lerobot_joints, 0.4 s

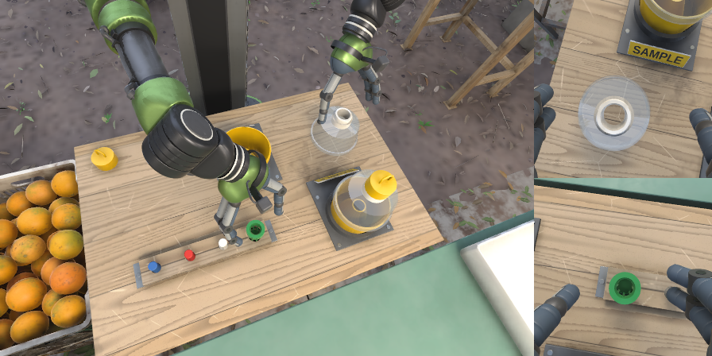R joints -31 40 47 44 -72 65, 642 201 102, 36 25 -90, 60 -80 2, 81, tips 0 -50 145, 12 48 146, -12 48 146. L joints 47 -20 128 46 -94 74, 367 388 130, 37 22 -90, 52 -85 1, 126, tips 0 72 145, 12 -71 147, -12 -71 147. Torso joints 688. Camera 806 189 635, -44 4 -90, -5 100 7
{"right_j1.pos": -30.7, "right_j2.pos": 39.6, "right_j3.pos": 46.5, "right_j4.pos": 44.1, "right_j5.pos": -71.6, "right_j6.pos": 65.3, "right_grip.pos": 64, "right_thumb_x.pos": 0.0, "right_thumb_y.pos": -49.7, "right_thumb_z.pos": 145.4, "right_index_x.pos": 11.5, "right_index_y.pos": 48.2, "right_index_z.pos": 146.4, "right_middle_x.pos": -11.5, "right_middle_y.pos": 48.2, "right_middle_z.pos": 146.4, "left_j1.pos": 47.1, "left_j2.pos": -20.2, "left_j3.pos": 127.6, "left_j4.pos": 45.7, "left_j5.pos": -93.9, "left_j6.pos": 73.9, "left_grip.pos": 100, "left_thumb_x.pos": 0.0, "left_thumb_y.pos": 72.1, "left_thumb_z.pos": 145.2, "left_index_x.pos": 11.5, "left_index_y.pos": -71.1, "left_index_z.pos": 146.7, "left_middle_x.pos": -11.5, "left_middle_y.pos": -71.1, "left_middle_z.pos": 146.7, "t1.pos": 688.4}

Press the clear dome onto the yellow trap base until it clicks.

{"right_j1.pos": -30.7, "right_j2.pos": 39.7, "right_j3.pos": 46.4, "right_j4.pos": 44.1, "right_j5.pos": -71.6, "right_j6.pos": 65.2, "right_grip.pos": 64, "right_thumb_x.pos": 0.0, "right_thumb_y.pos": -49.5, "right_thumb_z.pos": 145.1, "right_index_x.pos": 11.5, "right_index_y.pos": 48.6, "right_index_z.pos": 146.4, "right_middle_x.pos": -11.5, "right_middle_y.pos": 48.6, "right_middle_z.pos": 146.4, "left_j1.pos": 48.7, "left_j2.pos": -21.0, "left_j3.pos": 127.2, "left_j4.pos": 45.7, "left_j5.pos": -94.1, "left_j6.pos": 71.8, "left_grip.pos": 100, "left_thumb_x.pos": 0.0, "left_thumb_y.pos": 71.7, "left_thumb_z.pos": 146.0, "left_index_x.pos": 11.5, "left_index_y.pos": -70.6, "left_index_z.pos": 146.5, "left_middle_x.pos": -11.5, "left_middle_y.pos": -70.6, "left_middle_z.pos": 146.5, "t1.pos": 688.4}
